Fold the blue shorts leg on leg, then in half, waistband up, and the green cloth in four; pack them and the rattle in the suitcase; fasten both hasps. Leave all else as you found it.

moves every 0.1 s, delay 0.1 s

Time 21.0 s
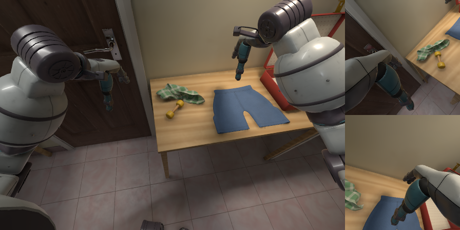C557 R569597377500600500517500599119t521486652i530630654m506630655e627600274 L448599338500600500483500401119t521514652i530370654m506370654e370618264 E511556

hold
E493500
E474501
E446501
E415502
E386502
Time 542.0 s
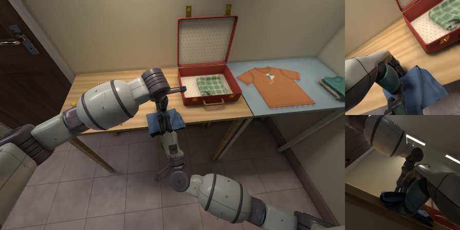C555 R489642337471523593497403524072t522511653i530604655m506604654e611643236 L488643355505597477523476406021t522463653i529421655m506421654e390602286 E494554

hold
hold
R501501500499500500500t500503501i500499500m500499501
Rt500506501i500496500m500496501
R501501500498500499500t500506501i500495500m500495500
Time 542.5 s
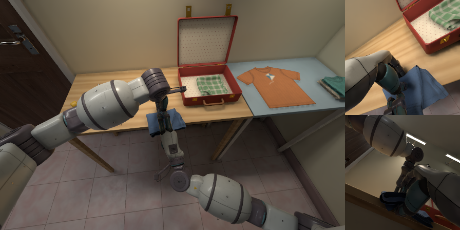C555 R489642337471524593497403524071t522512653i530603655m506603655e612643236 L488643355505597477523476406021t522463653i529421655m506421654e390602286 E494554

R500502500t499505500i500495500m500495500
R500502500498499500500t499504500i500495500m500494500
R500502500i500495500m500495500
R501501500499500500500t500504500i500495500m500495500
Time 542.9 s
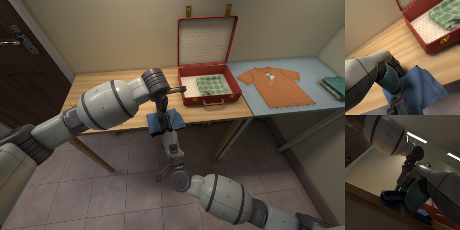C555 R489643337470527592497404527058t521518653i530597655m506596655e612643235 L488643355505597477523476406021t522463653i529421655m506421654e390602286 E494554

R501502499498500500500t500504500i500495500m500494500
R500502499498500500500t500504500i500495500m500495500
R500502500t500505500i500495500m500494500
R501502500499500500500t500505500i500495500m500494500
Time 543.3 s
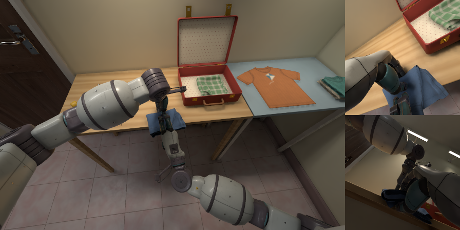C555 R489644337470529591496404529047t521522654i530590655m506589655e612643235 L488643355505597477523476406021t522463653i529421655m506421654e390602286 E494554

R501502500498500500500t500505500i500495500m500494500
R501502499t500505500i500495500m500494500
R501502499498500499500t500505500i500494500m500494500
Rt500506500i500494500m500494500
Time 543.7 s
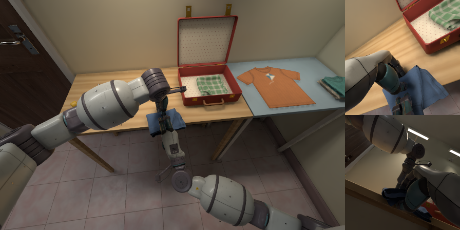C555 R490645336470531590496405531035t522528654i530584655m506582655e613643234 L488643355505597477523476406021t522463653i529421655m506421654e390602286 E494554

R500501500499500500500t500506500i500494500m500494500
R500502500498500500500t500506500i500494500m500494500e501500502
R501502500t500506500i500494500m500494500e501499501
R501502500498500500500t500506500i500494500m500494500e501499500
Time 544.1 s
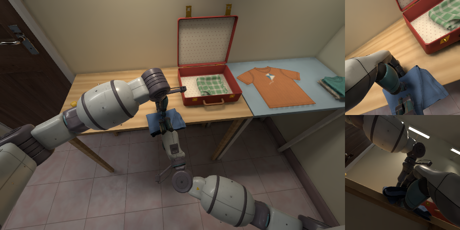C555 R490645336471533590496406534021t522534654i530576655m506574655e613642234 L488643355505597477523476406021t522463653i529421655m506421654e390602286 E494554

Rt499506500i500494500m500494500
R500502499499500500500t499507500i500494500m500494500 L500501500
R500502499498500500500t500507499i500494499m500494499
R501502500t500508499i500493499m500494499
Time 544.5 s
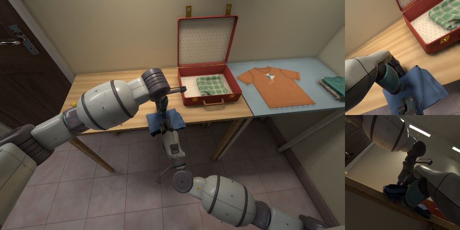C555 R490646336471535589496407535007t521541654i530569655m506567655e613642234 L488643355505597477523476406021t522463653i529421655m506421654e390602286 E494554

R501501500499500500500t500508499i500494499m500493499
Rt500503499i500494499m500498499
R500501500t501510497i500494498m500495497
Rt502524492i499486494m501491495
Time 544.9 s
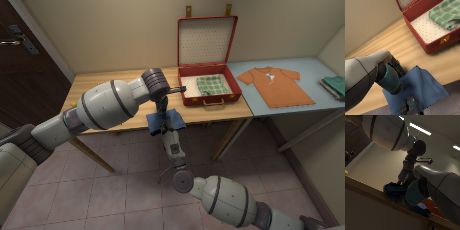C555 R490647336471536588496407537005t521540654i530566655m506566656e614642233 L488643355505597477523476406021t522463653i529421655m506421654e390602286 E494554

Rt504537486i498479490m501486493
Rt505540483i498476488m501485492
Ri496477489
Ri492479490
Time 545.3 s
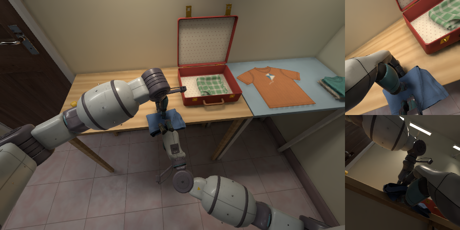C555 R490647336471536588496407537001t522544654i534564655m505565655e613642233 L488643355505597477523476406021t522463653i529421655m506421654e390602286 E494554

Rt505538484i496477489
hold
hold
L500495502
L499489504t500502500i500498500m500498500
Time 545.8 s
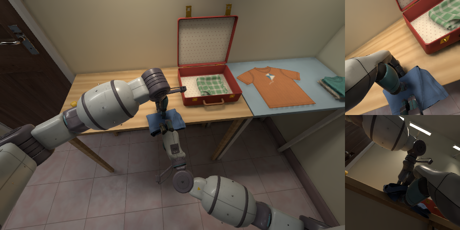C555 R490647336471536588496407537001t520544654i532565655m504565655e614642233 L488643355505597477523476406021t522463653i529421655m506421654e390602286 E494554

L499486505t500508500i500492500m500492500
L499485505t500512500i500488500m500488500
L498484506m500490500
L497484506
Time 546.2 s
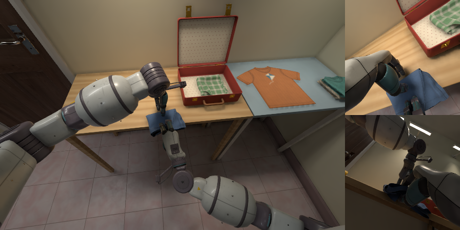C555 R490647336471536588496407537001t520544654i532565655m504565655e614642233 L488637357506597477523476406039t521472653i529412655m506412654e390599288 E494554

L496485506
L494485507501499500500e497490505
L491484508502498500500
L488484508502498501500
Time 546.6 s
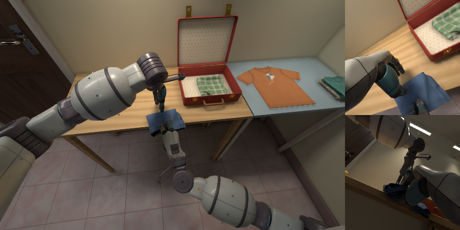C555 R490647336471536588496407537001t520544654i532565655m504565655e613642233 L485630360506597478524477406045t521475653i529409655m506409654e389595290 E494554

L484484508502498501500
R500500500499500500500 L481484508503497501500
R500497500498500499500 L478484508503497501500
R500493500 L476484508502498501500
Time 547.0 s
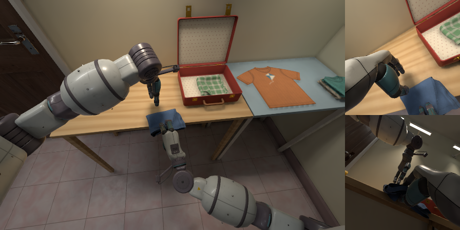C555 R490647336471537588495407537001t520544654i532565655m504565655e614642233 L478623364505598482527481406045t521475653i529409655m506409654e384592289 E494554

R500491501498500500500m503485493 L474486508502498501500e483488494
R500489502497500500500 L473489508503497501500e483489492
R500488503496500500500 L472491507503496501500e483492490
R499488504496500500500 L473493506503496501500e485494490
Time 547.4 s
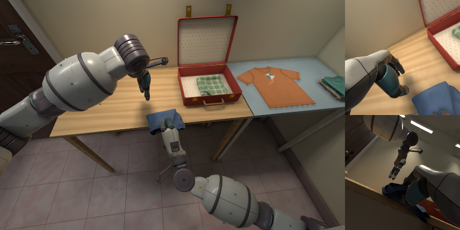C555 R490643337471540587495409541001t521544654i532565655m506565656e614642233 L467617367504599486531485406045t521475653i529409655m506409654e377588285 E494554

R499488505496501500500 L473495506502495501500e485494490
R500486506496501499500 L472496506502495501500
R500486507496500499500 L471496506502495501500
R499487509495499500500 L469497505502494501500
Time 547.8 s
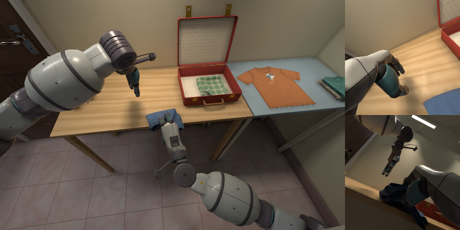C555 R490638339472546584494412546001t521544654i532565655m506565656e613642235 L454615369504599489538489408045t521475653i529409655m506409654e371585281 E494554

R499487512495500500500 L468497505503494501500
R499486513495500499500 L468498504503495502500
R499485513494500499500 L468498503502495502500e485492487
R499485513494500499500 L467497504502494501500e485491487
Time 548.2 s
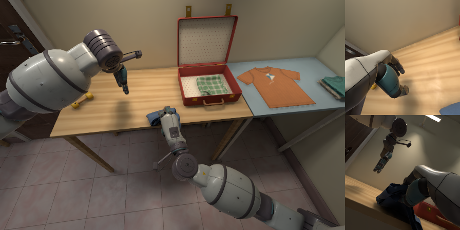C555 R489632344472553580493416553001t521544654i532565655m506565656e612642240 L441614371503600493546493411045t521475653i529409655m506409654e365583275 E494554

R500483513494500499500 L467497504502494501500e485493486
R500484512494500499500 L468499503502494501500
R500482512493500500500e498495524 L468498503503495502500
R500482511493500500500e498494526 L468499502503495502500
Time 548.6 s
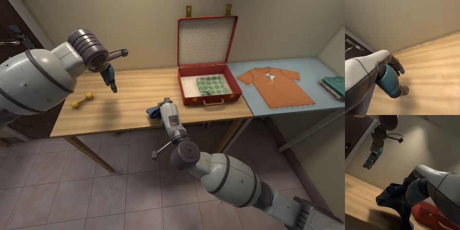C555 R489626349472560575492421561001t521544654i532565655m506565656e610641250 L426613373502600497554496416045t521475653i529409655m506409654e359581268 E494554

R500482511494500499500e497493525 L469499502502494501500
R500482511494500499500 L471500502502495501500
R501481511493500499500 L471500502502495502500
R502482510493500499500 L472502502502495502500
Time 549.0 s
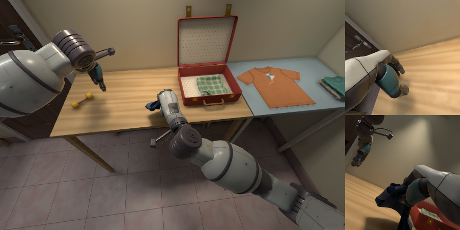C555 R489618354473567569491427568000t521544654i532565655m506564656e609638260 L413613374500600500560500420045t521475653i529409655m506409654e355579263 E494554

R502482509495500499500 L473503502502495501500
R502483508496500499500 L474505502501495501500e492496490
R502483508496500499500 L475506501501495502500e493495491
R503483508496500499500 L477506501502496502500
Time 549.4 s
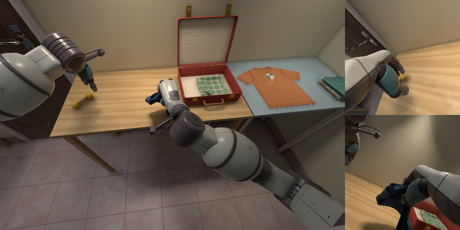C555 R490611357474573563490433573000t521544654i532565655m506564656e607635268 L401614374498600502566502425045t521475653i529409655m506409654e352577258 E494554

R504484507496500500500e500490518 L478507501502496501500
R504485506496500500500e500491517 L478508501501496501500
R505485507497500500500e499492516 L479509501501496501500
R505487507497500499500e499492514 L481509501501496501500
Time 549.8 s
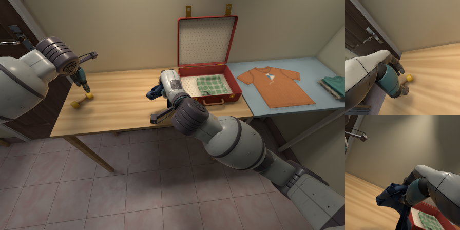C555 R491604360474576559490437577000t521544654i532565655m506564656e607631275 L391618375496600504570505429045t521475653i529409655m506409654e350577255 E494554

R504488506497500499500e499492513 L482508500501496501500
R504488504497500500500e499492512 L483507500502497502500
R504489504497501500500e500493511 L484508500501497502500
R504490504e499494510 L486507500501497501500
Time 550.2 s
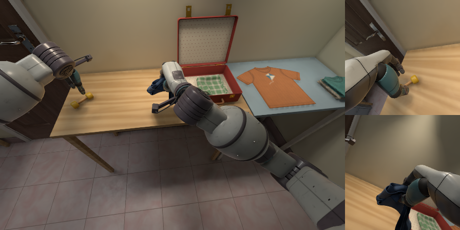C555 R493599362475579556490440580000t521544654i532565655m506564656e607628280 L384621375494600505574508433045t521475653i529409655m506409654e349577252 E494554

R503491504498500499500e500495508 L487506500
R503493503e500496507 L489507500501498501500
R502495501499500500500
L499501500
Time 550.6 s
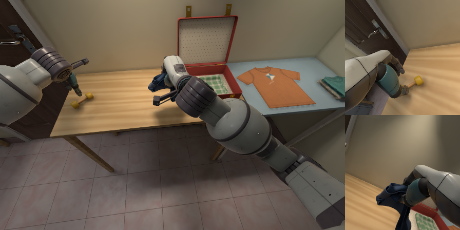C555 R495596364475580554489442581000t521544654i532565655m506564656e607626283 L378624375493600506576509436045t521475653i529409655m506409654e348577251 E494554

L500499500
hold
hold
hold
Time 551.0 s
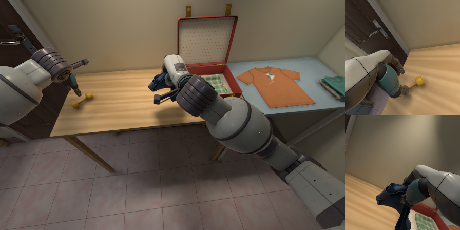C555 R495596364475581554490442581000t521544654i532565655m506564656e607626283 L378624375493600506576509436045t521475653i529409655m506409654e348577250 E494554

hold
R504499503500501501500 L500502500
R509498505501502502500 L499504501499500499500
R512498507502503503500 L499505502
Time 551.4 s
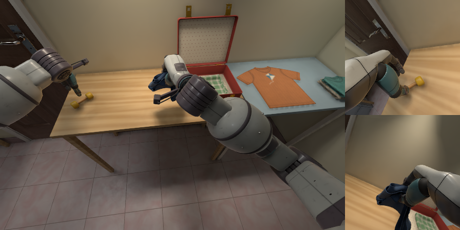C555 R496595365475580554491442581000t521544654i532565655m506564656e608626282 L378625375493600506576509436045t521475653i529409655m506409654e348578251 E494554

R512499507502504503500 L499505502499500499500
R513499508502504504500 L499506501
R515498509503505504500 L498507502499499499500
R516499509503505504500e507501491 L498508502
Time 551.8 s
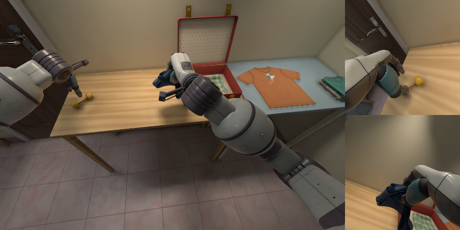C555 R501594368474577558499439580000t521544654i532565655m506564656e610628278 L378627376495600504576507436045t521475653i529409655m506409654e349579251 E494554

R517499510503505504500e508501491 L499509502499500499500
R519498511503506505500e506502490 L499509501499500498500
R519499512503506505500 L499509501
R520499512504506505500 L498510501499499499500
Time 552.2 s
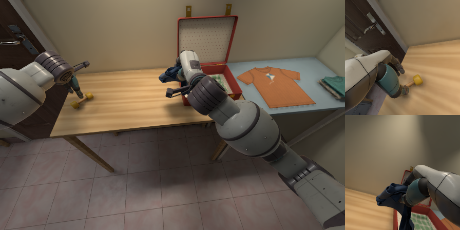C555 R509594373474573563509437577000t520544654i532565655m506564656e613628274 L377631377497600503577504436045t521475653i529409655m506409654e349580251 E494554

R520500512504506506500 L499511501498499499500
R521500513504507506500 L499510501499500499500
R522500514504507506500e501505490 L500509501
R522500514504507507500e502504489 L500509500
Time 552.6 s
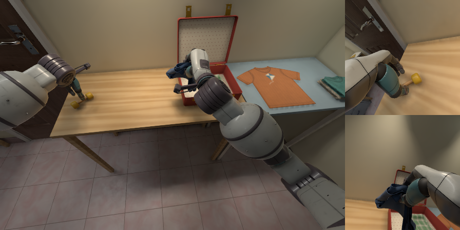C555 R518594379474567569522434572000t520544654i532565655m506565656e614631269 L377635377498600501577502436045t521475653i529409655m506409654e350582252 E494554

R523501515504507507500 L500510500
R524502515504506507500 L500509500
R524503515504506507500m501485492 L500510500
R524503516504506508500e497507489 L500508500
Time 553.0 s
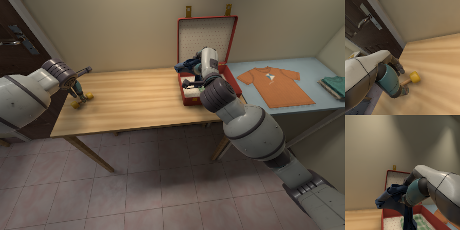C555 R528594386473560575535434566000t520544654i532565655m506565656e614633264 L377640377498600501577502436045t521475653i529409655m506409654e351583252 E494554

R524503516504506508500e496507490 L500508500
R524503515504506508500e494508491 L500507500
R523503515505507507500e491509491 L500506500
R521504515505507507500e489509492 L500505500
